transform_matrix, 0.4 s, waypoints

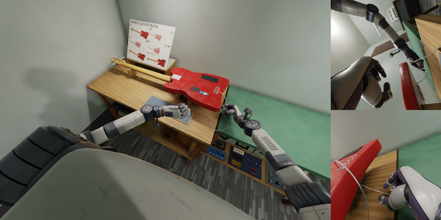R 705 -106 839, 18 88 -45, 98 -21 -1, 10, tips 15 29 124, 15 64 125, 7 44 74, -10 40 66, -21 39 59. L 521 94 950, 91 -41 -8, 38 89 -26, 5, tips 17 -32 106, 18 -61 108, 7 -44 74, -10 -40 66, -22 -39 59. Base. Head 26 53. Camera 116 32 1441, 54 26 -80, 44 -90 0
right matrix: 0.098 0.978 0.182 0.705 0.438 -0.207 0.875 -0.106 0.894 -0.006 -0.448 0.839; gripper: 0.010; thumb: 0.015 0.029 0.124; index: 0.015 0.064 0.125; middle: 0.007 0.044 0.074; ring: -0.010 0.040 0.066; little: -0.021 0.039 0.059
left matrix: -0.175 0.380 0.908 0.521 -0.207 0.887 -0.412 0.094 -0.962 -0.260 -0.077 0.950; gripper: 0.005; thumb: 0.017 -0.032 0.106; index: 0.018 -0.061 0.108; middle: 0.007 -0.044 0.074; ring: -0.010 -0.040 0.066; little: -0.022 -0.039 0.059
base: 0.000 0.000 0.000
head: 0.453 0.925

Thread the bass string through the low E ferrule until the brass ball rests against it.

right matrix: 0.016 0.978 0.210 0.714 0.062 -0.210 0.976 -0.061 0.998 -0.002 -0.064 0.873; thumb: 0.015 0.028 0.124; index: 0.015 0.065 0.125; ring: -0.010 0.041 0.066
left matrix: -0.175 0.380 0.908 0.522 -0.208 0.887 -0.411 0.095 -0.962 -0.261 -0.077 0.950; thumb: 0.017 -0.032 0.107; index: 0.018 -0.061 0.107; ring: -0.010 -0.040 0.065; little: -0.021 -0.039 0.059
head: 0.451 0.925
